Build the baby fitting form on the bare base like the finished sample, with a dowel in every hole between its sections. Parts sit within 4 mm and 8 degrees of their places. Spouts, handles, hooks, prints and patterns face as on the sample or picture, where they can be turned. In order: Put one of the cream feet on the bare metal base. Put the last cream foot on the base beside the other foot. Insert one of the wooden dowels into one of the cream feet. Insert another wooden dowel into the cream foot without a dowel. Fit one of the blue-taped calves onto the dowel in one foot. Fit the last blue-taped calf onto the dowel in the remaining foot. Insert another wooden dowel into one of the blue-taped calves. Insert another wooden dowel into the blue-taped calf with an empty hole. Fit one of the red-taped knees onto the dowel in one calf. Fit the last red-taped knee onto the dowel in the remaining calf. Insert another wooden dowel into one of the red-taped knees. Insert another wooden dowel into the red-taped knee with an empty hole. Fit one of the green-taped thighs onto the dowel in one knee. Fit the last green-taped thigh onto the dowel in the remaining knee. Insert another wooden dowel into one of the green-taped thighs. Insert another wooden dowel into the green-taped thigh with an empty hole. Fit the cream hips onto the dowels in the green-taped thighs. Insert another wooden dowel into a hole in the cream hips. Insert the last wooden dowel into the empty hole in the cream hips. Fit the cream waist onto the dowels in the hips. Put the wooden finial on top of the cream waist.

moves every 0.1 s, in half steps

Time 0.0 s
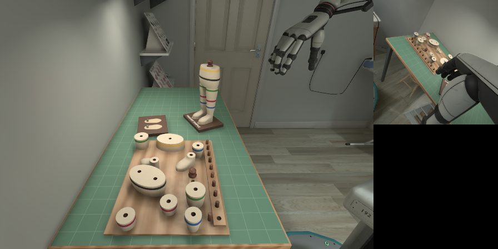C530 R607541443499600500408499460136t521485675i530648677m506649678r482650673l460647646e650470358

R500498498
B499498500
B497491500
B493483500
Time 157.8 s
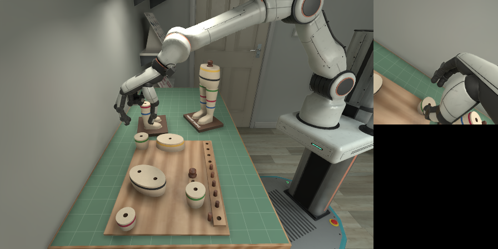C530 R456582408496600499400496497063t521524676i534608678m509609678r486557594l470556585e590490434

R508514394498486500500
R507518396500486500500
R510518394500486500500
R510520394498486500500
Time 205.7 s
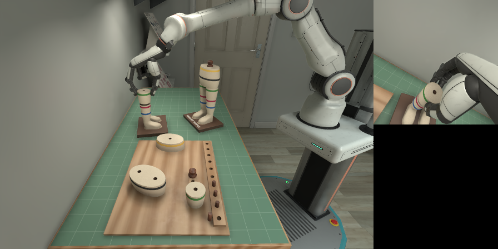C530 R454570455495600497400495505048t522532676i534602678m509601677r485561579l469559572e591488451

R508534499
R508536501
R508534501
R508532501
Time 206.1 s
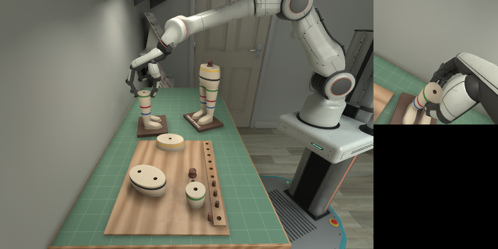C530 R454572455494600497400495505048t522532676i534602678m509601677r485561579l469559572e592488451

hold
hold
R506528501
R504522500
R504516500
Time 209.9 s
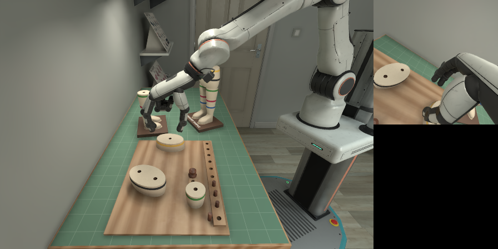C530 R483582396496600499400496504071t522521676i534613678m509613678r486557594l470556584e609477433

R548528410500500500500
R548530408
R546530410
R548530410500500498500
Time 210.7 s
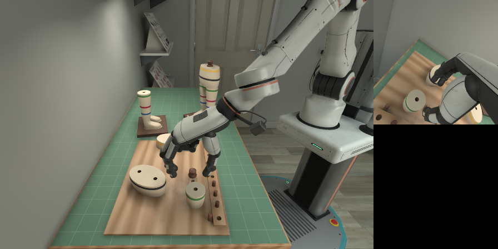C530 R503594357495600501400495504071t522521676i534613678m509613678r486557594l470556584e611481417

R529512448
R519508470
hold
hold
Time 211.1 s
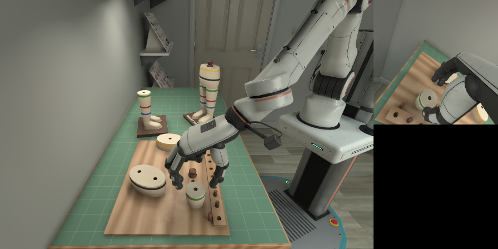C530 R506596351496600501400496504071t522521676i534613678m509613678r486557594l470556584e611482413

hold
R502498502
R502502502
R501510506
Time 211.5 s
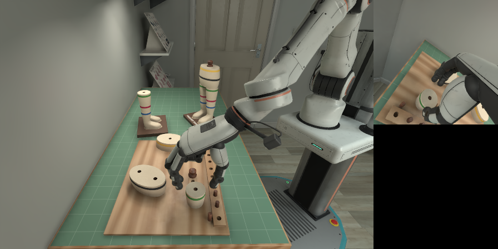C530 R506596351496600500400496504071t522521676i534613678m509613678r486557594l470556584e611482413

R501522510
R501534510
R501538506
R502532504
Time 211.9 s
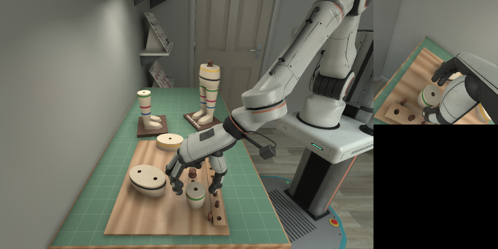C530 R506604352496600500400496504071t522521676i534613678m509613678r486557594l470556584e609484412

R502522504
hold
hold
hold
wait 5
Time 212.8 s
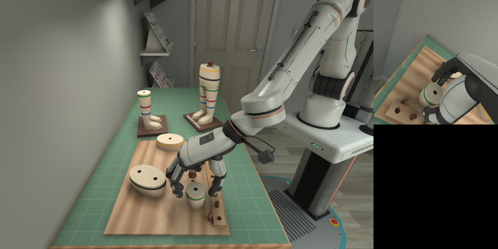C530 R506606352496600500400496504071t522521676i534613678m509613678r486557594l470556584e608485411

R500498504t500504500i500495500m500496500
Rt500505500m500495500
Ri500495500m500495500
Rt500504500i500495500m500495500
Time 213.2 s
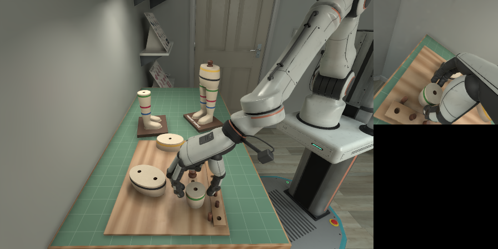C530 R506606352496600500400496504061t522525676i533608678m509607678r486557594l470556584e608485411

Rt500503500i500495500m500495500
Rt500503500i500495500m500495500
Rt499503500i500495500m500495500
Rt499504500i500495500m500495500
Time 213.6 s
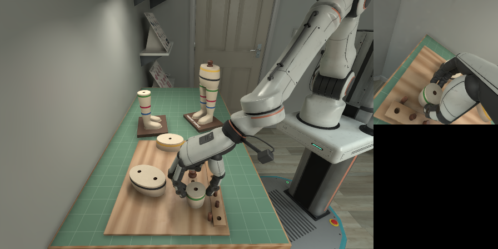C530 R506606352496600500400496504052t521528676i534602678m509601678r486557594l470556584e608485411

Rt500499500i500499500m500495500
R502496502t500503500i500498500m500499500
R500482504t501511499i500496499m500497499r500501496l501500498
R497464510t501518497i499492498m500495498r500500496l501501496
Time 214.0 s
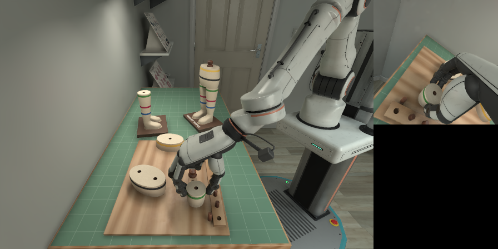C530 R506604353496600500400496504050t521529677i534601678m509600678r486558592l470556583e608485412

R487442529t501518496i499492498m500493497r500500496
R479432550t501519496i499489498m499490497r500500496l501501496
R470428570t501518497r500500496l501501497
R465430577r500501496l500501497
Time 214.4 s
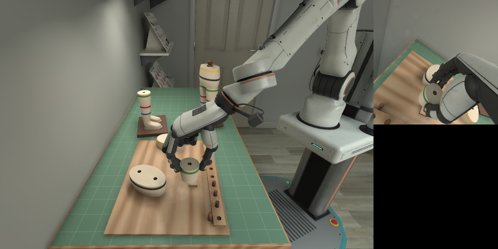C530 R500589364496600500400496504049t521530677i534600678m508599678r486557587l470557578e612479419

R465436581r500501496l500501497
R462438583
R462442585i499491498m500492498r500501496l500501497
R460442587
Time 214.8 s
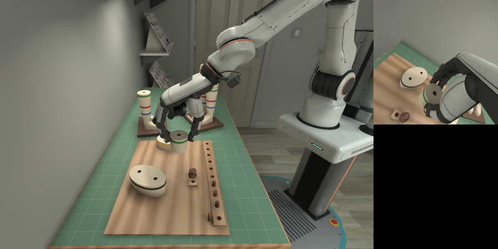C530 R492576382496600499400496504049t521529677i534599678m509599678r486559583l469559574e615476428

R460446589502502500500r499501497l500501497
R460450591
R460454591t502519496r499502498
R460454593
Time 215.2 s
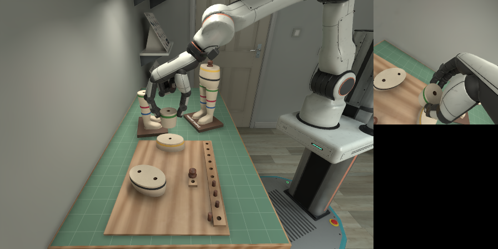C530 R483566402496600500400496504049t521529677i534599678m509599678r485560580l469559572e614475434

R460456593
R458460593
R457464595
R457466595502502502500
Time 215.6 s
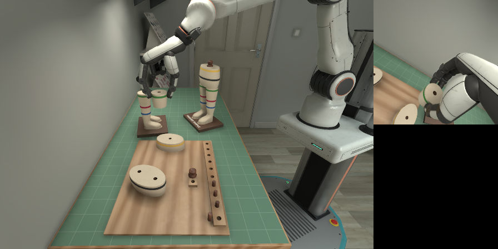C530 R474558423496600500400496504049t521530677i534600678m509599678r485560580l469559572e611476440

R459470595
R459474595
R457478597
R455480598
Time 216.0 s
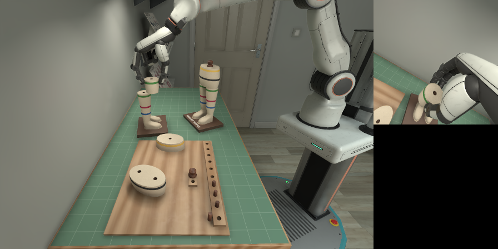C530 R464552444496600500400496505049t521530677i534600678m509599678r485560580l469559572e604479445

R457488597
R457492597
R460498593
R462502583
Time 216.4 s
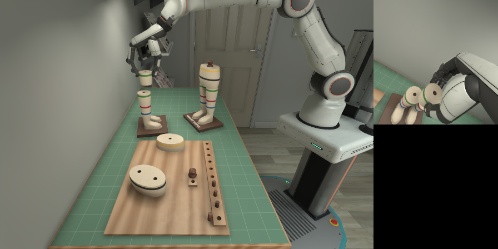C530 R454552465496600500400496505049t521530677i534600678m509599678r485560580l469559572e594486453

R472504564
R482502541
R494500518
hold
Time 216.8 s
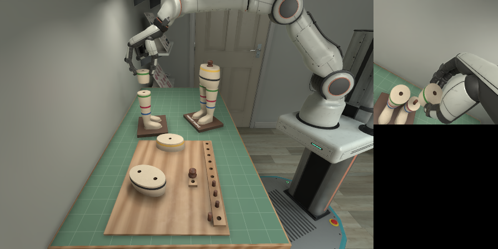C530 R451553473496600500400496505049t521530677i534600678m509599678r485560580l469559572e589491457

hold
hold
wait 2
R504498496
hold
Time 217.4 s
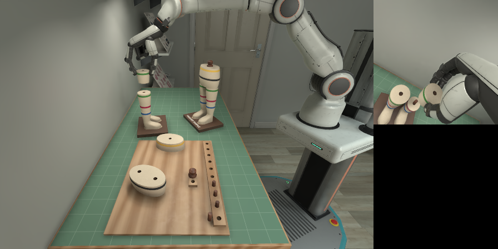C530 R451553472496600500400496505049t521530677i534600678m509599678r485560580l469559572e589491457

hold
hold
R503508494
R501522490
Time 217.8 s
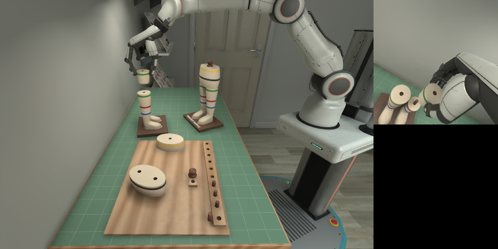C530 R451553472496600500400496505049t521530677i534600678m509599678r485560580l469559572e589491456

R499538490498500498500
R499546494
R500544496498500500500
R504528498
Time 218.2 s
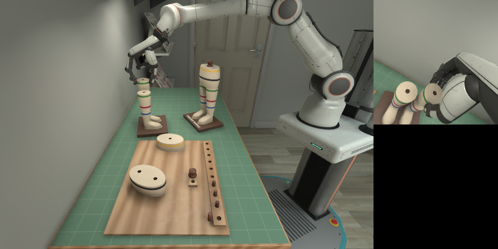C530 R450563470497600499400497505049t521530677i534600678m509599678r485560580l469559572e587492456

R504510500
hold
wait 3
R502498498
R502500498
